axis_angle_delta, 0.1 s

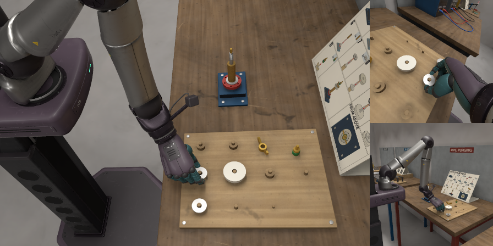R 433 -126 882, 33 9 -94, 25 -97 0, 18, tips 15 24 124, 16 70 125, 7 44 71, -10 40 63, -21 39 57. Base. Camera 519 -558 1689, -13 59 -80, 99 5 -13

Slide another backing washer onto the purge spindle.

position: 0.0 0.0 0.2; gripper: 0.3; thumb: 0.1 1.1 -0.2; index: 0.1 -1.1 -0.2; middle: 0.0 0.0 -0.2; ring: 0.0 0.0 -0.2; little: 0.1 0.1 -0.2
base: 0.0 0.0 0.0
